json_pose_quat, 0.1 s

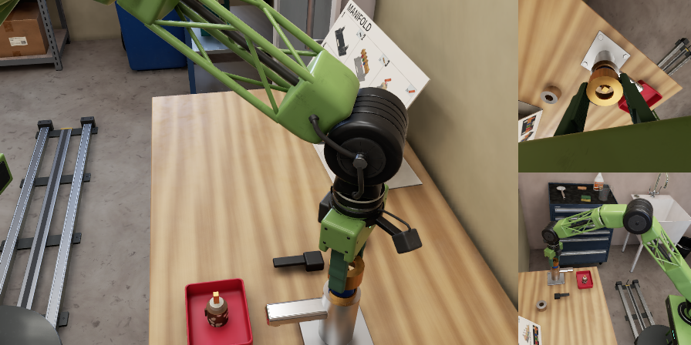R 959 -139 1031, 0 0 -100, -40 -92 0, 49. Camera 908 -646 1616, -11 77 -63, 99 15 0
{"arm": {"position": [0.959, -0.139, 1.031], "rotation": [0.000, -0.979, 0.204, -0.001], "gripper": 0.049}}

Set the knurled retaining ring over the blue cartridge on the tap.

{"arm": {"position": [0.959, -0.139, 1.028], "gripper": 0.040}}
